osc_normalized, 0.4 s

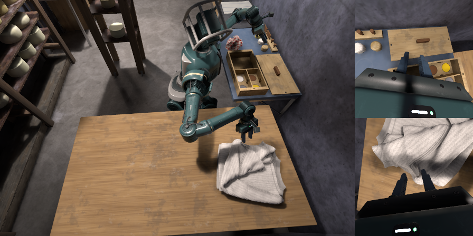R 387 -432 144, 29 -27 -92, -69 -72 0, 38. L 409 248 296, 65 0 -76, -1 -100 0, 26. Base. Camera 156 -938 1060, -16 50 -85, 96 27 -3

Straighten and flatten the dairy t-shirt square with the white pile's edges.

[0.000, -0.003, 0.032, 0.000, 0.000, 0.000, 0.32, 0.000, 0.000, 0.000, 0.000, 0.000, 0.000, 0.52, 0.000, 0.000, 0.000]
